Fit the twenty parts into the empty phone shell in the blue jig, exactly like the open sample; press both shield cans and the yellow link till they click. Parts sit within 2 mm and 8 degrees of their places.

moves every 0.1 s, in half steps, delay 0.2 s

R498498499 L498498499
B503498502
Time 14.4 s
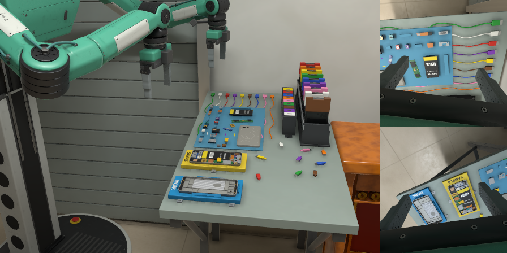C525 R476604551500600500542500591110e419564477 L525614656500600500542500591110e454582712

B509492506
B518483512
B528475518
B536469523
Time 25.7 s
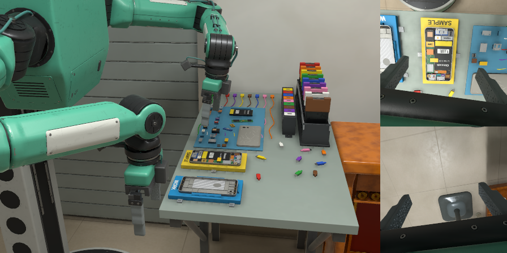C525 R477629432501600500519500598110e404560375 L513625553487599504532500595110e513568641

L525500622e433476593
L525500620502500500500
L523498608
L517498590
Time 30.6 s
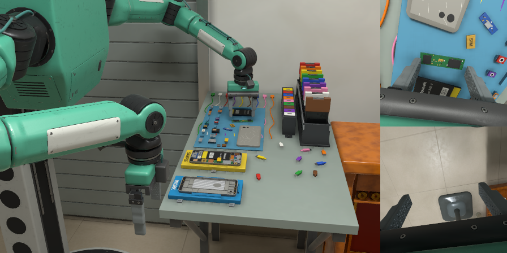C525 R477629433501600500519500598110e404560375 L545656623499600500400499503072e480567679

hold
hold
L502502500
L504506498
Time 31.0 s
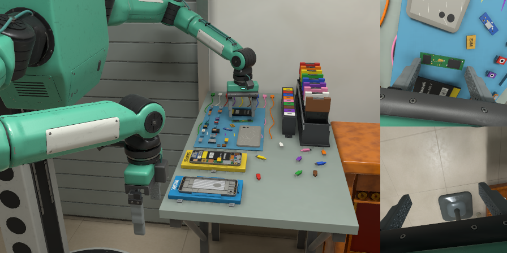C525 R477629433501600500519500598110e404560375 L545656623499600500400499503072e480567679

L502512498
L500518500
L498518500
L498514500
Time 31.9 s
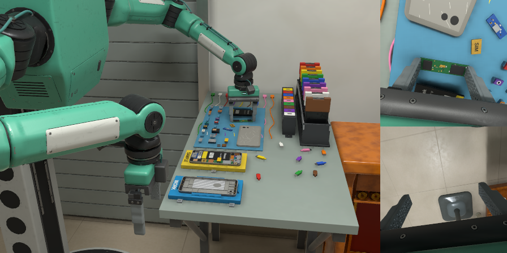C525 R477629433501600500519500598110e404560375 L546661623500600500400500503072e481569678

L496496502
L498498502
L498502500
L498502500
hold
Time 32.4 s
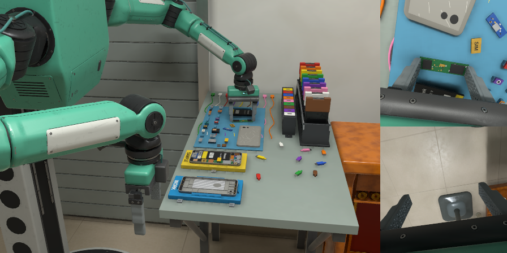C525 R477629433501600500519500598110e404560375 L546661623499600500400499503072e481569678

hold
L498502500500500500497
hold
L496502500498500500497
hold
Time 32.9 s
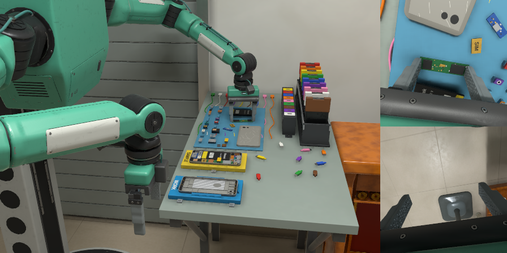C525 R477629433501600500519500598110e404560375 L546661623500600500400500502068e481569678

hold
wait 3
L496490500
L496476498500504502500
L494460482500514500500
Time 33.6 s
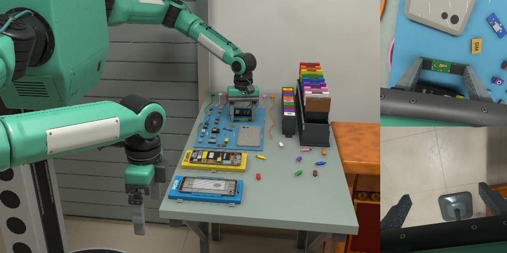C525 R477629433501600500519500598110e404560375 L546661623500600500400500502067e481569678

L488452460500530500500
L481456430500552500500e524492484
L473466406500570500500e538496472
L469480392500582500500e546506462
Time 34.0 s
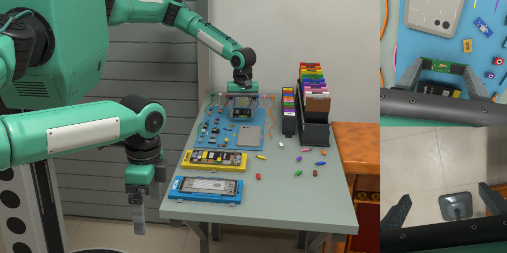C525 R477629433501600500519500598110e404560375 L545654619499600500401499514067e481567679

L467490388500586500500e552510454
L467496388500586500500
L467496388498586500500
L465498388498586500500
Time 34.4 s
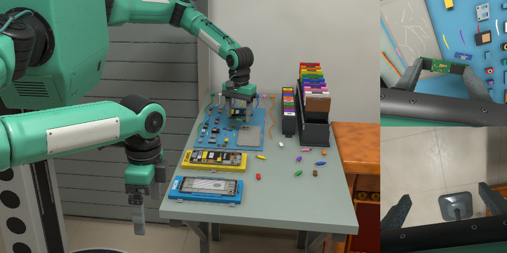C525 R477629433501600500519500598110e404560375 L539649598499600500424499565067e490568671

L465498388498586500500e559512425
L467498388500586500500e561508417
L467498388500586500500e559508409
L467498388498586500500e553508406
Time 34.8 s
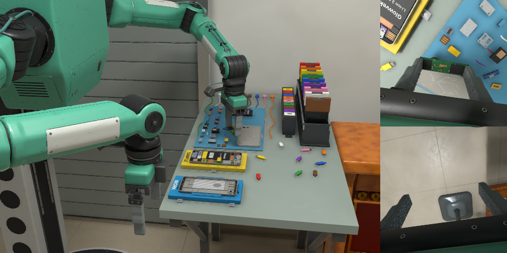C525 R477629433501600500519500598110e404560375 L532649573499600500479500598067e502571658

L467498388498586500500
L467498390498586500500
L467498390498586500500
L467498390498586500500e533498388
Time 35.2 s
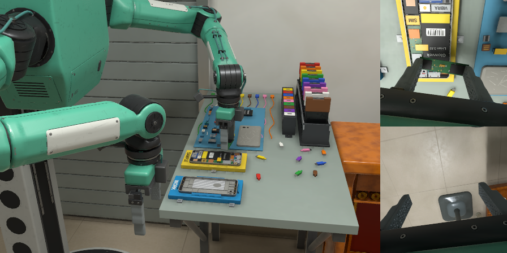C525 R477629432501600500519500598110e404560375 L525649549499600500542500591067e513572638

L467498390500586500500
L467498388500586498500
L467502392498584500500
L471508404498576500500
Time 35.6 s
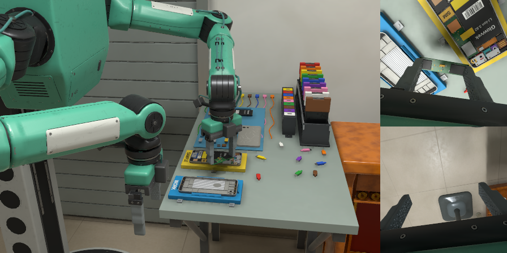C525 R477629432501600500519500598110e404559375 L519649525499600501588501548067e520573615

L477514422498562500500e499504414
L482522448498542500500
L490526470498526500500
L494518488498512498500
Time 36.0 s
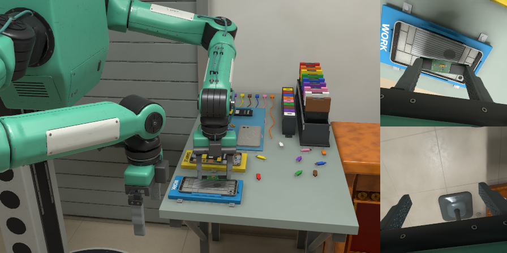C525 R477629432501600500519500598110e404560375 L513651504499600501600501494067e521574593

hold
L498498502500500500500
hold
hold
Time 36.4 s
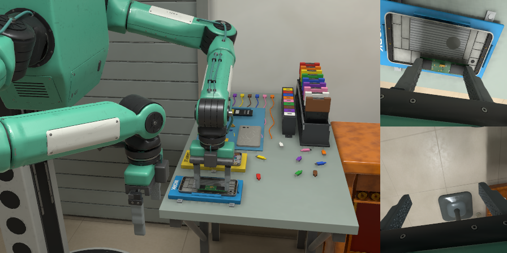C525 R477629432501600500519500598110e404560375 L512655499500600500598500482067e521575588

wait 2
L498498504
hold
L498498504
hold
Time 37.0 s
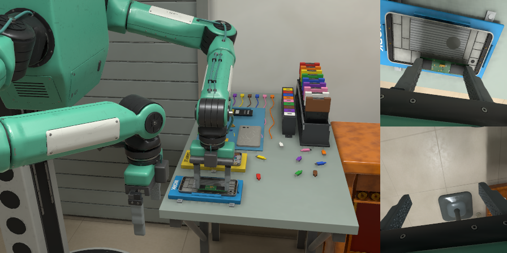C525 R477629432501600500519500598110e404560375 L512655499499600501598501483067e521575588

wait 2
L500500502
L500504502
L498508504
L498510504
L498510502
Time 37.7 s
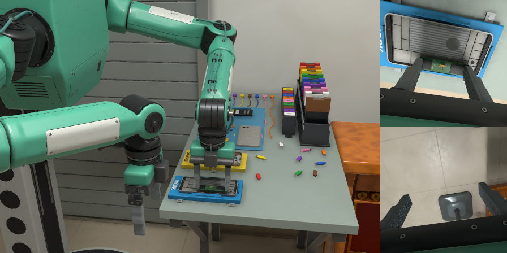C525 R477629432501600500519500598110e404560375 L512656500499600501598501483067e520576588

L498508502
L500504502
L500500502
hold
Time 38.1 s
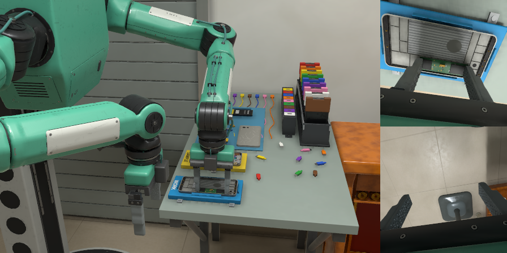C525 R477629432501600500519500598110e404560375 L512658500499600501598501483067e520577588

hold
L498498502500500500503
hold
hold
hold
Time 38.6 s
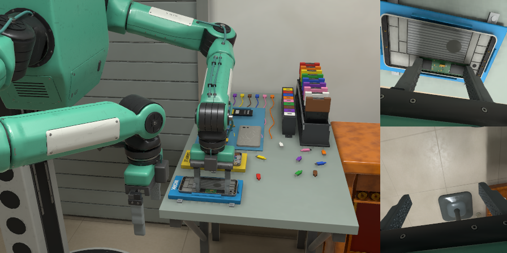C525 R477629432501600500519500598110e404560375 L512658500499600501598501483068e520577588

L500492502
L500480502
L498476502
hold
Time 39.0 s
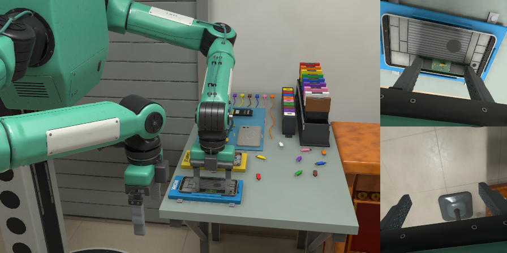C525 R477629432501600500519500598110e404560375 L512657500499600501598501483070e520577588

L498496502
hold
hold
L502484522500502500460
L506470546500506500460
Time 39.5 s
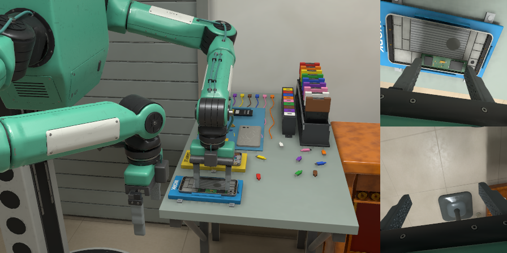C525 R477629432501600500519500598110e404560375 L512655500499600501598501483070e521576588

L513470576498510498460e509470572
L517478600500512500470e505472590
L519486614500514500500e499474606
L519494618500514500500
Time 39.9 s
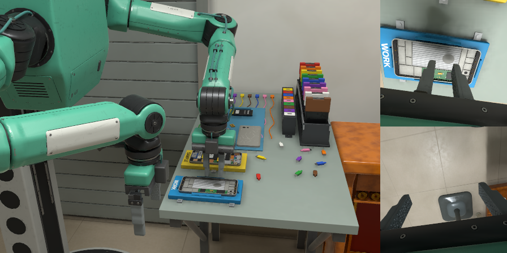C525 R477629432501600500519500598110e404560375 L514650511500600500597500477017e522572598

L519498620500514500500
L519498620500516500500
L519498620500516500500e469476606
L519500620502514500500
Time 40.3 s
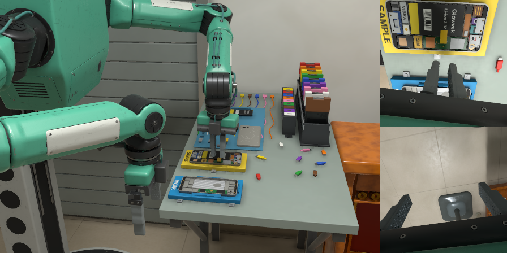C525 R477629432501600500519500598110e404560375 L518649536500600500594500467015e520567622

L521500620502514500500
L521500622500516500500
L521498620500516500500
L519498620500514500500e441478583
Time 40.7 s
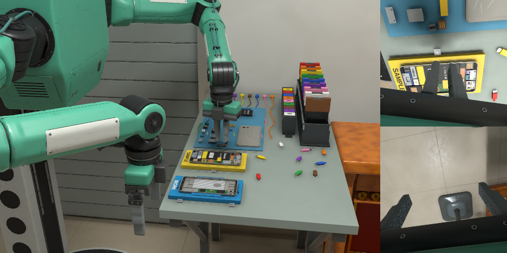C525 R477629432501600500519500598110e404560375 L523649562500600500590500457015e512563645

L519500620500514500500
L519504616500514500500
L517512604502512500500
L513520586502510500500
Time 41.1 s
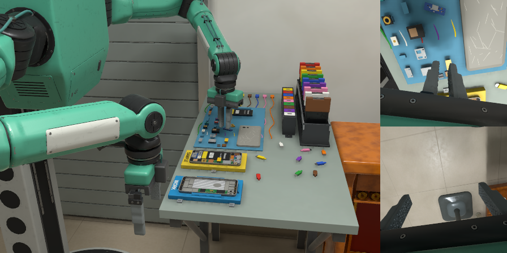C525 R477629433501600500519500598110e404560375 L527649587500600500585500447015e498558665

L509532560500508500500
L504538536
L502526516
hold
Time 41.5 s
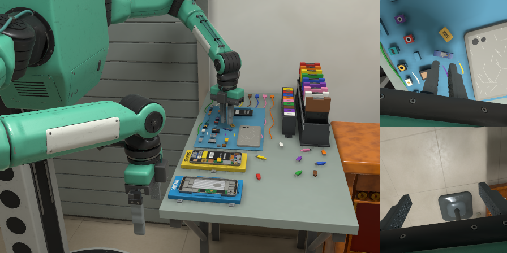C525 R477629433501600500519500598110e404560375 L530655603499600500581501441015e488558675

hold
hold
L498498498500502500500
hold
L498502498500498500500
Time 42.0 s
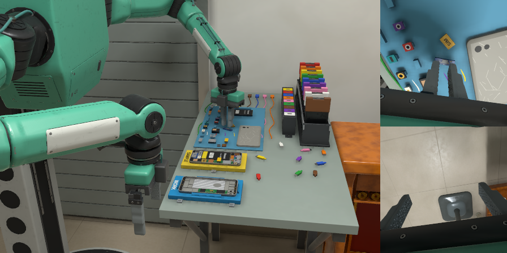C525 R477629433501600500519500598110e404560375 L530657605499600500581501441015e487559675

L498506498500496498500
L498510498e510502490
L498512500
L498512500
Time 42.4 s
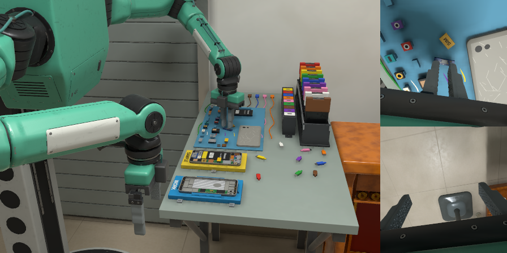C525 R477629433501600500519500598110e404560375 L530658604500600500581500442015e488560674

L498512502
hold
hold
hold
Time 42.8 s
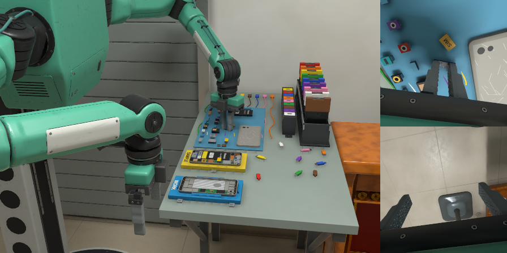C525 R477629433501600500519500598110e404560375 L530661604500600500581500442015e489560673

L498498502500498500500
L498494502
L498498502
L498502502
hold
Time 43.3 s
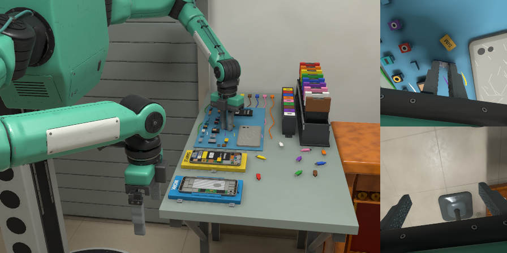C525 R477629433501600500519500598110e404560375 L530660604500600500582500443015e489560674

hold
hold
L500488500
L500476500
L498480500
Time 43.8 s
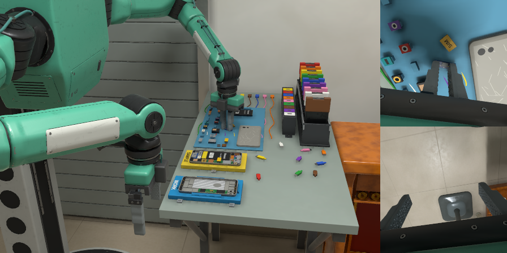C525 R477629433501600500519500598110e404560375 L530661604500600500582500443015e488560674

hold
L498498500
hold
hold
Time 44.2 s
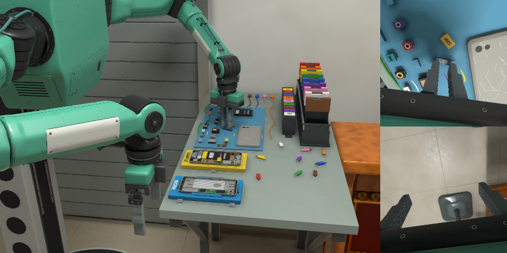C525 R477629433501600500519500598110e404560375 L530658604500600500582500443015e488559675

hold
hold
L498498498
hold
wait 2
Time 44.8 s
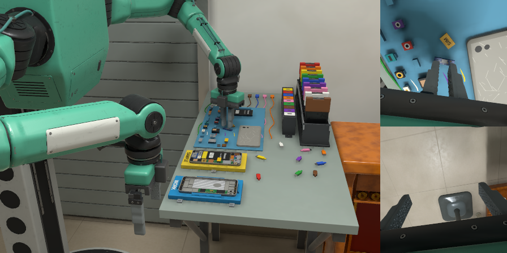C525 R477629433501600500519500598110e404560375 L530658604500600500582500443015e488559674

L498496500500492500500
L498492500500486500500
L500496500500486500500
L500500500500490500500
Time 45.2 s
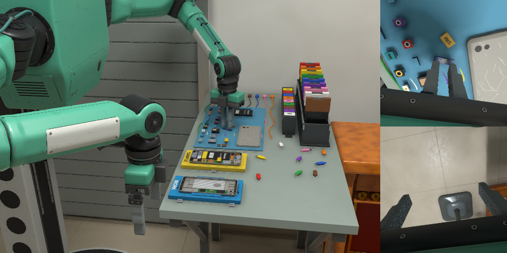C525 R477629433501600500519500598110e404560375 L530657604500600500584500446015e488559674

hold
hold
hold
L498502502500512500500
L498506502500522500500
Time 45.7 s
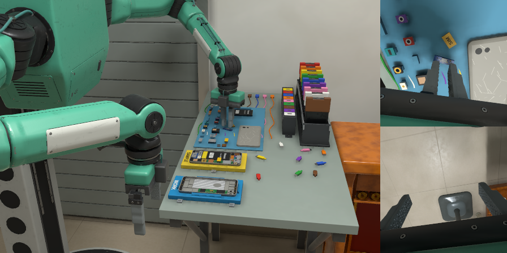C525 R477629433501600500519500598110e404560375 L530657604499600500587501451015e488560674

L498510502500516500500
L498512502
L498512502
L498510500
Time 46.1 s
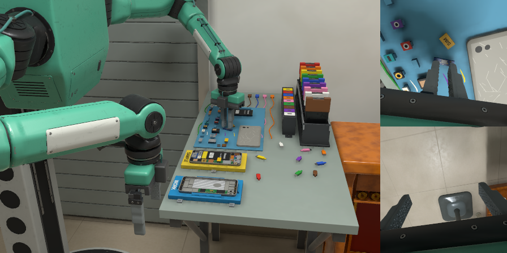C525 R477629433501600500519500598110e404560375 L530659604499600500582501442015e488560674

L498506500
hold
hold
L498502502500500500497
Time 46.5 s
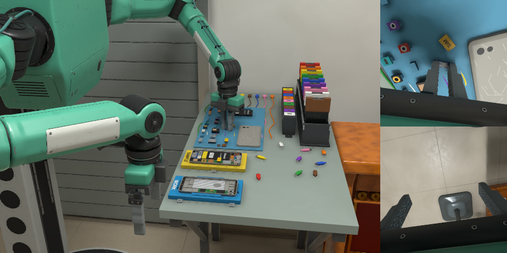C525 R477629433501600500519500598110e404560375 L530661604499600500581501442015e489561674

hold
L498502502500500500497
hold
hold
hold
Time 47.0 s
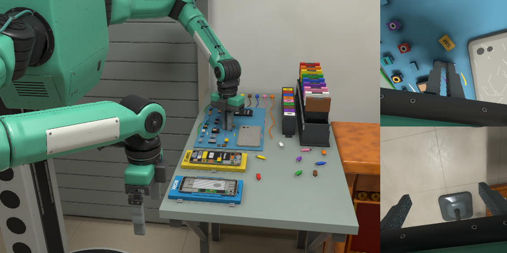C525 R477629433501600500519500598110e404560375 L530661604500600500581500442009e489561674

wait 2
L496490502
L496476498500498500500e502486500
L492460482500488500500
L482452458500474500500
L471458426500456500500
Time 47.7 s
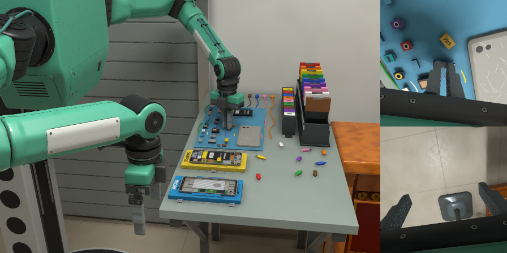C525 R477629433501600500519500598110e404560375 L530658604500600500582500443009e488560674

L461468400500440500500
L455482386500430500500e563514435
L453490380500424500500
L451496380500424500500
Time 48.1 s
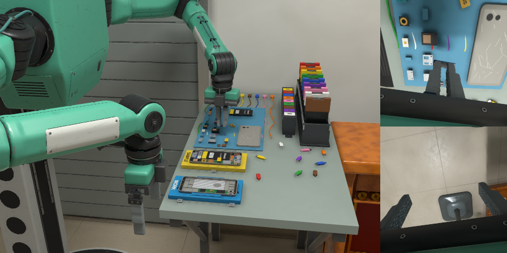C525 R477629433501600500519500598110e404560375 L523650586500600500597500476009e494559669

L451498380500424502500
L453498380500424500500e557538399
L453498380500424500500e551538390
L453498380498424500500e541542388
